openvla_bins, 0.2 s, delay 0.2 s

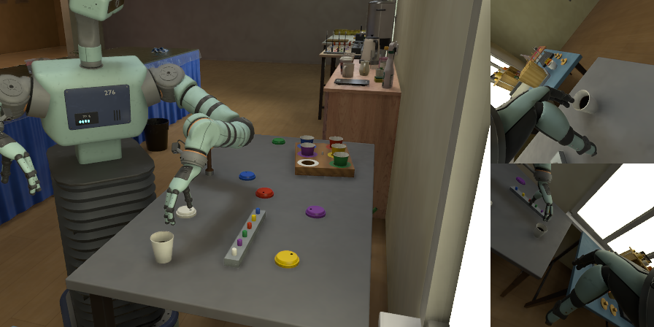R -475 42 913, 0 94 35, 88 16 -44, 81, tips 13 -10 103, 18 89 104, 3 90 105. L -156 117 1042, 0 93 36, 39 -33 86, 76, tips 12 5 104, 20 -84 106, 6 -83 105. Base. Camera 575, 0 -94 -35

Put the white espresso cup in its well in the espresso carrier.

128 128 128 128 128 128 255 128 128 128 128 128 128 128 128 128 118 138 120 128 134 130 241 128 128 128 128 128 128 128 128 128 128 128 128
